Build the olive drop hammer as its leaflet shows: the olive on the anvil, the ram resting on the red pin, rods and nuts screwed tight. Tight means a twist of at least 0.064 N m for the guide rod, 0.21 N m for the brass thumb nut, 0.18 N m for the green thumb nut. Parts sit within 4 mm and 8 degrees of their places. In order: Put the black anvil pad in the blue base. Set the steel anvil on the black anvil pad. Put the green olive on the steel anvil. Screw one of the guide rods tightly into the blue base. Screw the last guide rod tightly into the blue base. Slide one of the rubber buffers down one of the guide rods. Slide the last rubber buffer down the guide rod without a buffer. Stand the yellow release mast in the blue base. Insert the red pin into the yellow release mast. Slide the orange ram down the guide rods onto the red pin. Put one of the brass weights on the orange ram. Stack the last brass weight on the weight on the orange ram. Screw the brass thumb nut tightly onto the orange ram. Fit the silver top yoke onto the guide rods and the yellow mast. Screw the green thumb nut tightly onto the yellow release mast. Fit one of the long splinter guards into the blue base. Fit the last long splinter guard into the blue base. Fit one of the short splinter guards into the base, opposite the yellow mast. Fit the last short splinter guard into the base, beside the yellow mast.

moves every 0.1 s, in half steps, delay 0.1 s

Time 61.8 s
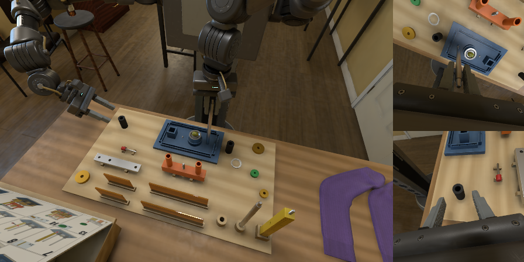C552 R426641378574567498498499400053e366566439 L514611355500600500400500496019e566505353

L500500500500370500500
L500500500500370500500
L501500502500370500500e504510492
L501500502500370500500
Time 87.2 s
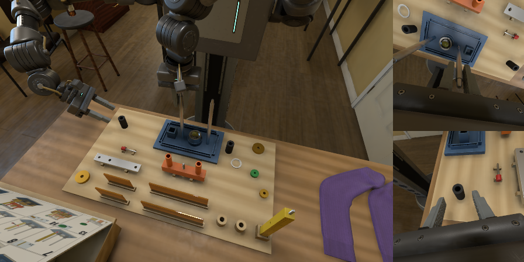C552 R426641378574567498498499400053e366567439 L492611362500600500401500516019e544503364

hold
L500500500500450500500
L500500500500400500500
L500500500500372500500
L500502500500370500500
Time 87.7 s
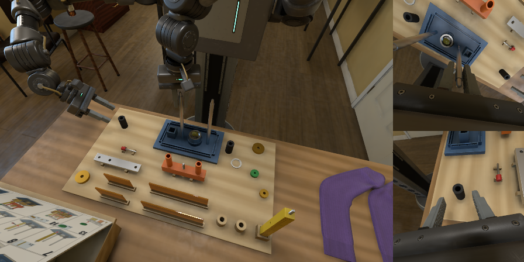C552 R426641378574567498498499400053e366567439 L491611362500600500403500474019e545505361

L500500500500370500500
L501500502500372500500e506518481
L501500502500370500500
L501500502500370500500
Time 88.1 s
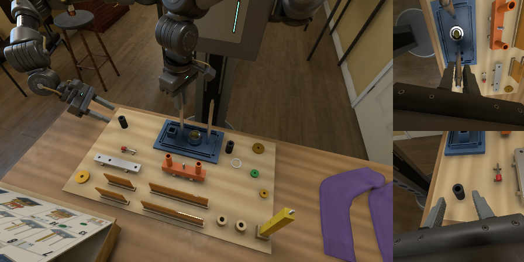C552 R426641378574567498498499400053e366567439 L491611362500600500449500414019e546508357

L500500500500370500500
L499500498500372500500e504518485
L500500500499370498500
L500500500499370498500
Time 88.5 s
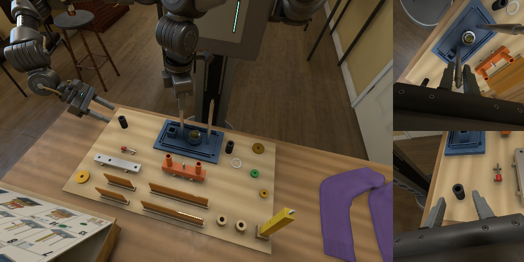C552 R426641378574567498498499400053e366566439 L491611362500600501545501411019e547513353

L501500502500370500500
L502500499498370501500e504522485
L502500499500370500500
L501500502500372500500
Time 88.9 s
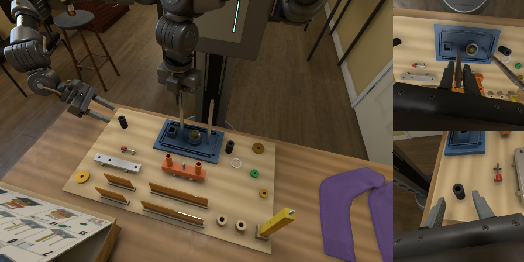C552 R426641378574567498498499400053e366566439 L491611362500600500595500469019e548517350

L501500502500370500500e500518490
L500500500499370498500
L500500500500370500500
L500500500500372500500e500500500
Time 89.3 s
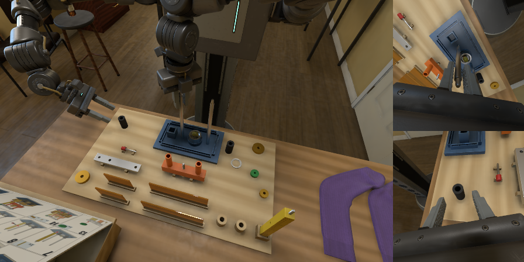C552 R426641378574567498498499400053e366566439 L491611362500600500578500563019e548522347

L500500500500370500500
L501500502500370500500e498498501
L501500502500370500500e500496503
L500500500500378500500
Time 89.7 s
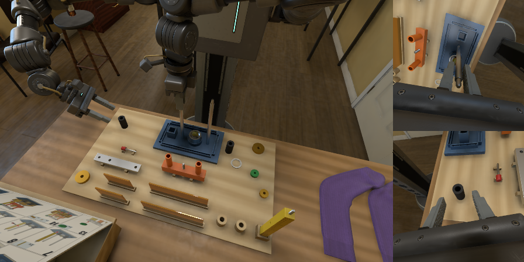C552 R426641378574567498498499400053e366566439 L491611362500600500500500600019e548522348

L500500500500420500500
L500500500500464500500
hold
hold
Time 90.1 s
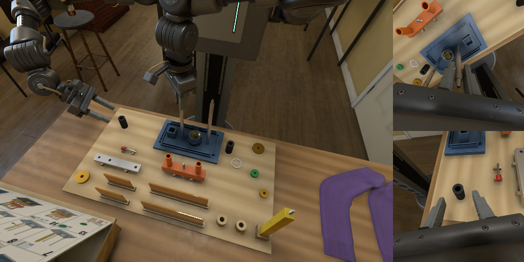C552 R426641378574567498498499400053e366567439 L491611362500600500454500589019e548523347

L501500502500502500482
hold
hold
hold
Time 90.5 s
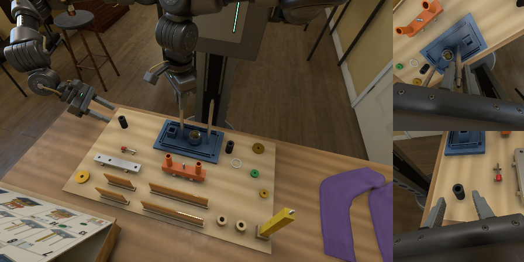C552 R426641378574567498498499400053e366567439 L491611362500600500455500589012e548523347

hold
hold
L500500500500550500500e500486507
L500500500500600500500
L500500500500626500500
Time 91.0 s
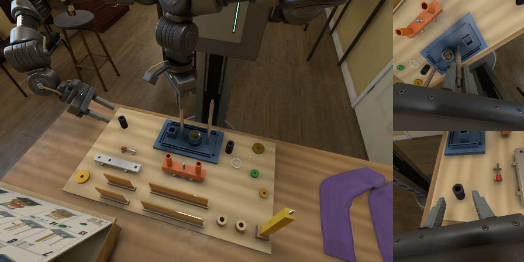C552 R426641378574567498498499400053e366567439 L491611362500600500474500597012e548521348

L500500500500628500500e498478514
L500500500500630500500
L500500500500632500500
L500500500500630500500e496476515
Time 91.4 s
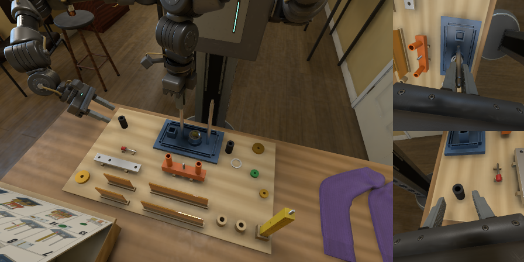C552 R426641378574567498498499400053e366567439 L491611362500600500558500582012e548517351

L501500502500632500500
L501500502500628500500
L501500502500630500500e495478518
L501500502500630500500
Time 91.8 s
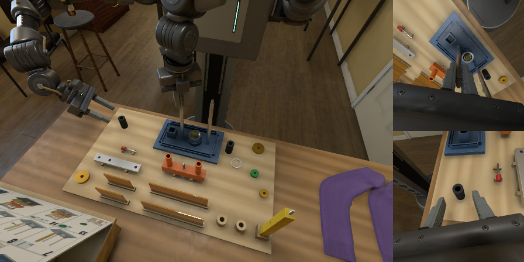C552 R426641378574567498498499400053e366566439 L491611362500600500600500506012e547512354

L501500502500630500500
L501500502500628500500e492478520
L501500502500628500500
L503500500500630500500
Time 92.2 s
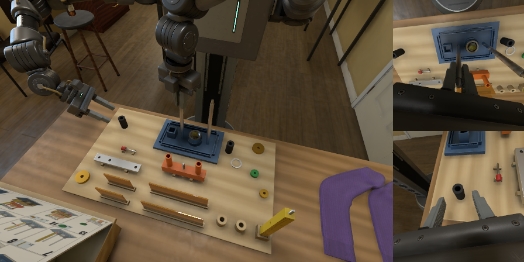C552 R426641378574567498498499400053e366566439 L491611362500600500568500427012e546508358

L503500500500632500500e492480523
L503500500500630500500
L503500500500628500500
L503500500500630500500
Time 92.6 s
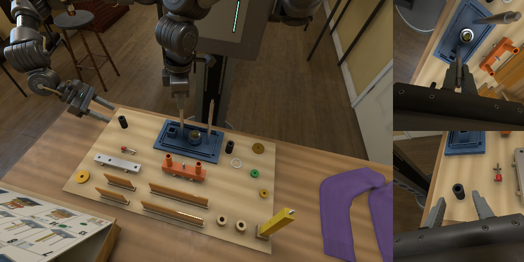C552 R426641378574567498498499400053e366566439 L491611362500600500486500401012e544504362

L503500500500630500500e495492511
L502500499500630500500
L502500499500632500500e500502497
L502500499500630500500
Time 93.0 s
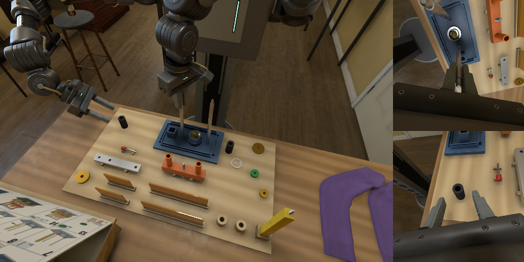C552 R426641378574567498498499400053e366566439 L491611362500600500414500449012e543503364

L502500499500622500500
L502500499500580500500
hold
hold
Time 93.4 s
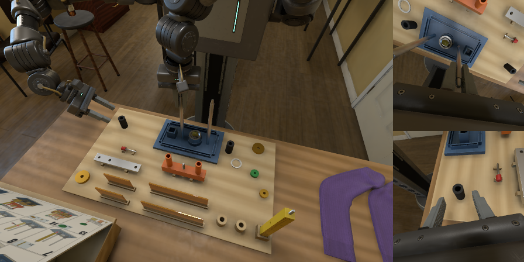C552 R426641378574567498498499400053e366566439 L491611362500600500401500513012e543502365

hold
L502500499500500500510
L502500499500500500507
hold
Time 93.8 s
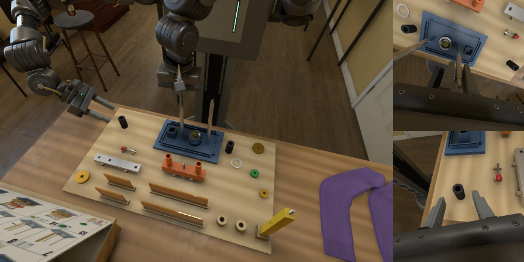C552 R426641378574567498498499400053e366566439 L492611362500600500401500516022e543502365

hold
hold
hold
L500500500500450500500
L500500500500400500500
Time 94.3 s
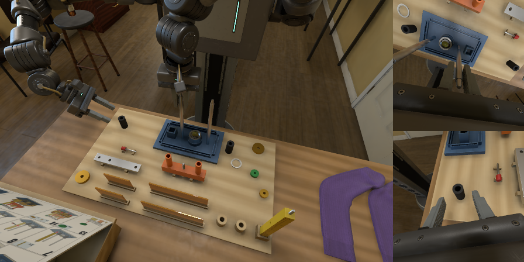C552 R426641378574567498498499400053e366566439 L491611362500600500400500506019e543502365

L500500500500372500500
L500500500500372500500
L501500502500370500500
L501500502500370500500e507516483
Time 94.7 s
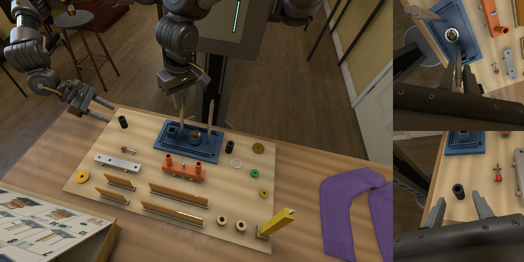C552 R426641378574567498498499400053e366566439 L491611362500600500424500435019e545506361

L500500500500370500500
L500500500500372500500
L500500500500372500500
L500500500500372500500
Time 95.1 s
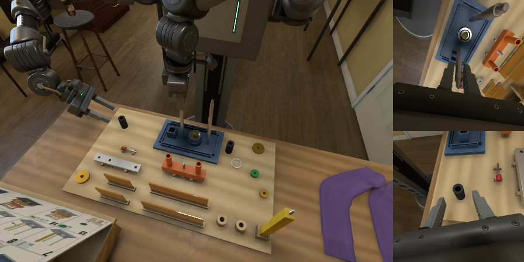C552 R426641378574567498498499400053e366566439 L491611362500600500514500401019e547511355

L500500500500372500500e502518486
L501500502500370500500
L500498500499368498500
L500500500500370500500
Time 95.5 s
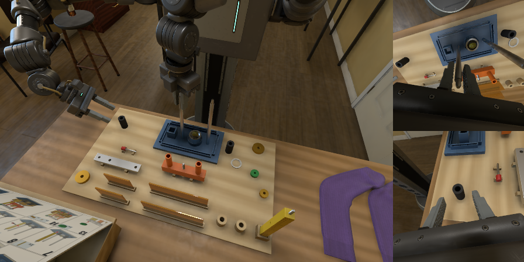C552 R426641378574567498498499400053e366566439 L491611362500600500586500448019e547515352

L502500499500370500500e502520486
L502500499500372500500
L501500502500372500500
L500500503500372500500
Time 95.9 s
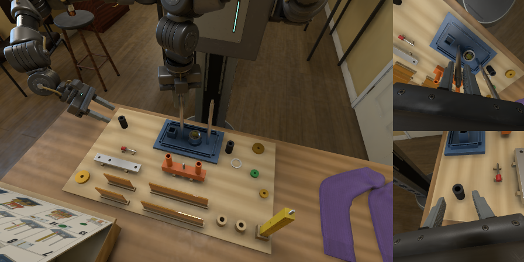C552 R426641378574567498498499400053e366566439 L491611362500600500594500534019e548519349

L500500500502370499500e500520490
L502500499502370499500
L500500500500370500500e497500502
L501500502500370500500e500496503
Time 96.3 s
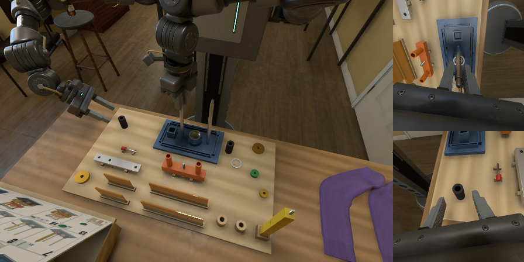C552 R426641378574567498498499400053e366567439 L491611362500600500533500594019e548522347

L501500502500370500500
L501500502500378500500
L500500497500418500500
hold
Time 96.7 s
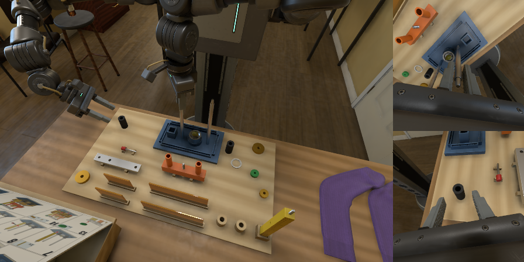C552 R426641378574567498498499400053e366567439 L492611362500600500457500590019e548524346

L500500500500494500500
hold
hold
L500500500500500500482
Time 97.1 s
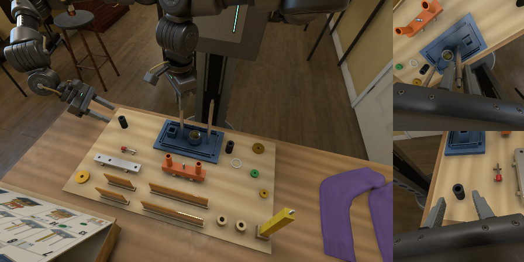C552 R426641378574567498498499400053e366567439 L491611362500600500455500589019e548525346

hold
hold
hold
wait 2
L500500500500550500500e500484507
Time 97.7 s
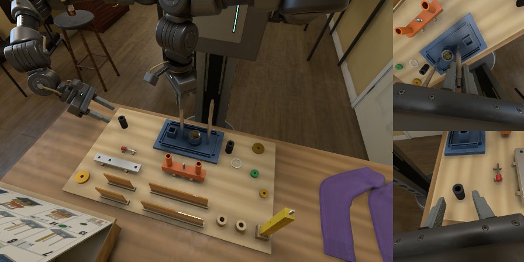C552 R426641378574567498498499400053e366567439 L491612362500600500455500589012e548525346

L500500500500600500500
L500500500500628500500
L500500500500630500500
L500500500500628500500e498476514
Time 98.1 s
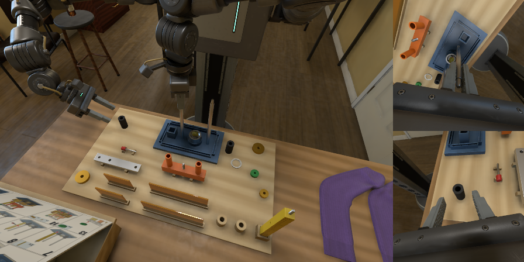C552 R426641378574567498498499400053e366566439 L491612362500600500518500598012e548521348

L501500502500628500500
L501500502500628500500
L500500500500632500500
L500500500500632500500e495476518
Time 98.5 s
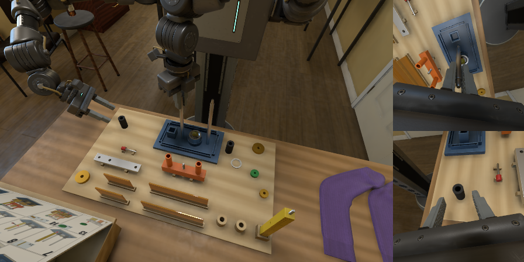C552 R426641378574567498498499400053e366566439 L491612362500600500581500558012e548517350

L501500502500628500500
L501500502500628500500
L501500502500630500500e494478519
L501500502500630500500
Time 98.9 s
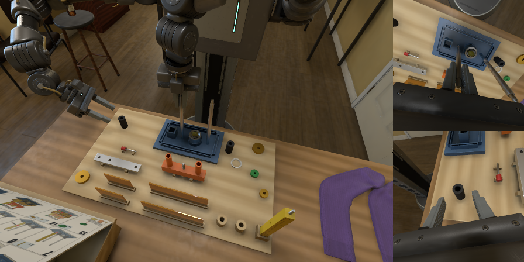C552 R426641378574567498498499400053e366567439 L491612362500600500593500462012e547512354

L501500502500628500500
L501500502500630500500e492478520
L501500502500628500500
L501500502500630500500
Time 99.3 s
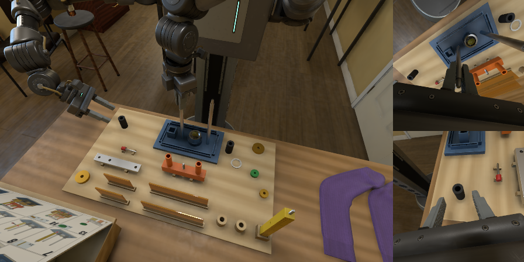C552 R426641378574567498498499400053e366566439 L491612362500600500529500404012e545508358

L501500502500630500500
L502500499500630500500e490478524
L500500500500630500500
L500500500500628500500
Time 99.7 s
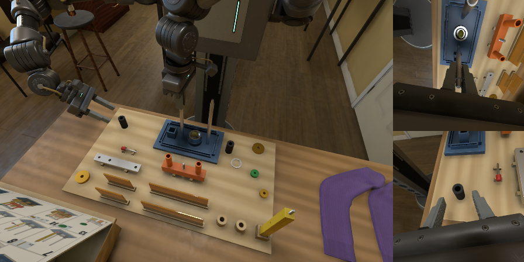C552 R426641378574567498498499400053e366566439 L491612362500600500453500412012e544505361

L502500499500630500500e499496506
L502500499500630500500
L502500499500620500500
L500500500500578500500
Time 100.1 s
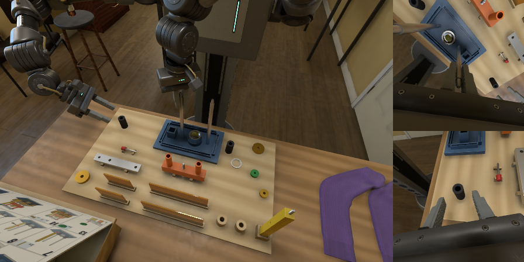C552 R426641378574567498498499400053e366566439 L491612362500600500400500491012e543502365

L500500500500534500500
hold
hold
hold
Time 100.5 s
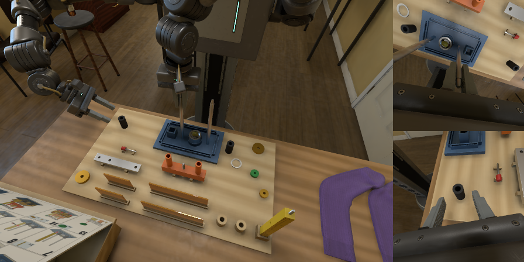C552 R426641378574567498498499400053e366566439 L491612362500600500401500516012e542502366

L500500500500500500510
L500500500500500500507
hold
hold
hold
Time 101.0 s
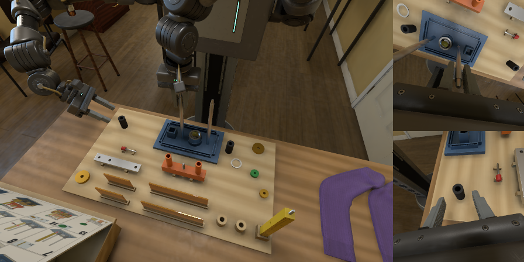C552 R426641378574567498498499400053e366566439 L491612362500600500401500516019e542502366

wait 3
L503500500500450500500
L503498500500402500500
L500500500500372500500
L499500498500370500500e508516480
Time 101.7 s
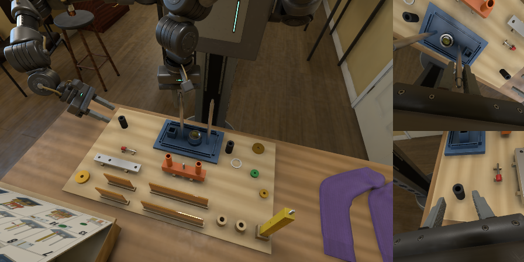C552 R426641378574567498498499400053e366566439 L492612362500600500401500485019e543503364

L500500500500370500500
L500498500500372500500
L501500502500370500500
L502500499500370500500e506518484
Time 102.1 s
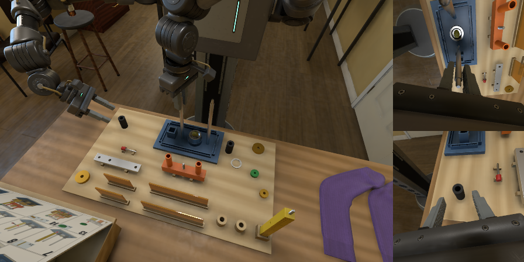C552 R426641378574567498498499400053e366566439 L491611362500600500459500409019e546508358

L502500499499370498500
L500500500499370498500
L500500503500372500500
L500500500498370501500
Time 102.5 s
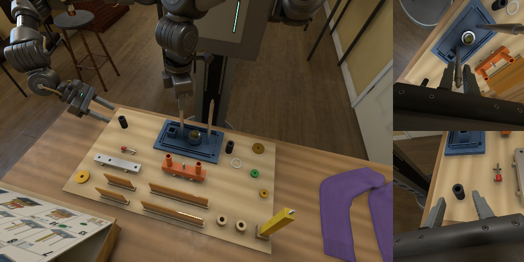C552 R426641378574567498498499400053e366567439 L491612362500600500535500406019e546511355

L502500499500370500500e504518485
L500500500500372500500
L500500500500372500500
L500500500500372500500
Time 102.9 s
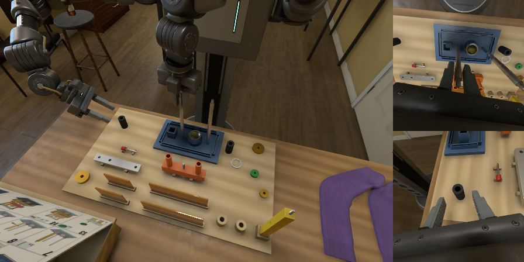C552 R426641378574567498498499400053e366566439 L491612362500600500595500469019e547515352

L500500500500370500500e502520489
L501500502500370500500
L501500502499368498500
L501500502500370500500
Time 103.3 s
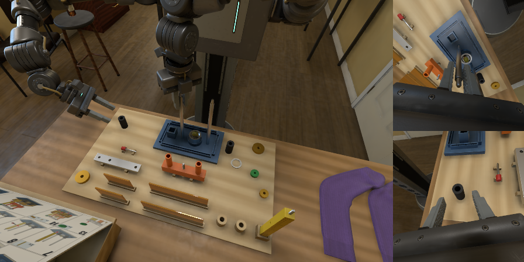C552 R426641378574567498498499400053e366567439 L491612362500600500578500563019e548521348

L500500500500372500500e499508496
L502502499500370500500e500494503
L500500500500370500500
L501500502500378500500
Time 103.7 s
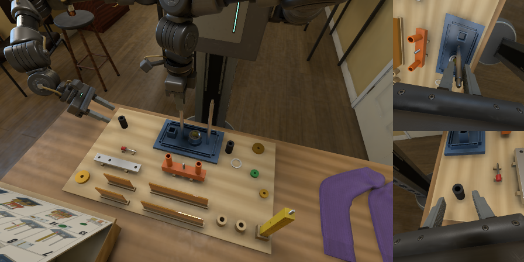C552 R426641378574567498498499400053e366567439 L491612362500600500500500600019e548522348

L500500500500420500500
hold
L500500500
hold
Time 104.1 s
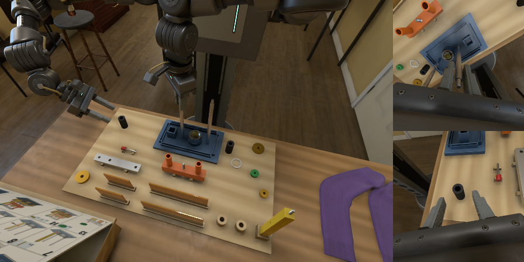C552 R426641378574567498498499400053e366567439 L491612362500600500455500589019e548524347

hold
L500500500500500500482
hold
hold
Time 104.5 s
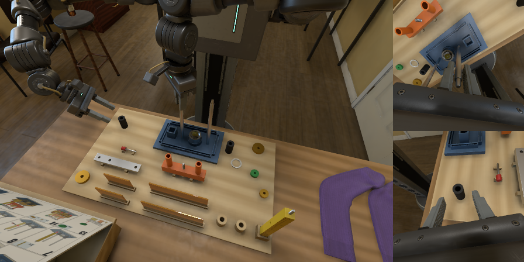C552 R426641378574567498498499400053e366567439 L491612362500600500455500589015e548524347

hold
hold
hold
R520516501502500499491 L501498502500548500500e502486506
R537532501 L501498502500598500500
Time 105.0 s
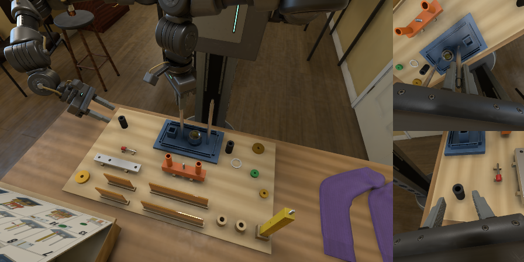C552 R427642378574567498498500400053e367567438 L491612362500600500464500593012e548524347

R547542501 L501498502500628500500e499474513
R544540501 L501498502500630500500
R530526501 L501498502500630500500
L501498502500630500500e499476516
